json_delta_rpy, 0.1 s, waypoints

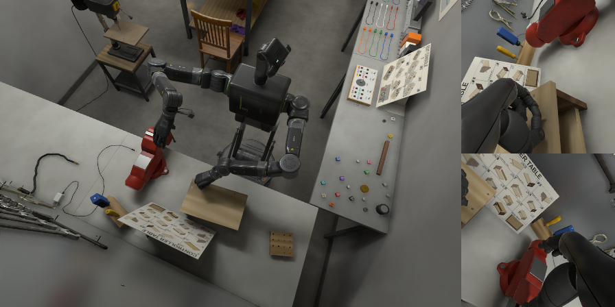R 400 -329 333, 0 -17 -99, 100 0 0, 96, tips 15 -12 123, 21 105 124, 4 106 125, -13 107 121, -28 104 102. L 515 -102 140, 28 0 -96, -44 89 -12, 0, tips 16 -43 105, 19 -51 107, 6 -45 63, -10 -43 56, -22 -42 51. Base. Camera 782 187 1380, -37 -17 -91, -40 92 -1

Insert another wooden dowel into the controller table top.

{"right": {"position": {"x": 1.3, "y": 0.2, "z": -0.3}, "rotation": {"roll": 0.3, "pitch": 0.2, "yaw": -0.5}, "thumb": {"thumb_x": 0.3, "thumb_y": -0.3, "thumb_z": 0.5}, "index": {"index_x": 0.4, "index_y": -0.8, "index_z": 0.2}, "middle": {"middle_x": 0.1, "middle_y": 0.2, "middle_z": 0.0}, "ring": {"ring_x": 0.1, "ring_y": -0.4, "ring_z": 0.3}, "little": {"little_x": -0.6, "little_y": 1.9, "little_z": -1.2}}, "left": {"position": {"x": 0.6, "y": 2.2, "z": -2.0}, "rotation": {"roll": 0.8, "pitch": 0.6, "yaw": 0.2}, "thumb": {"thumb_x": 5.6, "thumb_y": -21.1, "thumb_z": -16.2}, "index": {"index_x": 4.8, "index_y": 22.3, "index_z": -18.5}, "middle": {"middle_x": 0.0, "middle_y": 0.0, "middle_z": -0.1}, "ring": {"ring_x": -0.2, "ring_y": -1.2, "ring_z": -0.4}, "little": {"little_x": 0.3, "little_y": -0.1, "little_z": -0.2}}, "base": {"forward": 0.1, "left": 0.5, "turn_left": 0.0}}
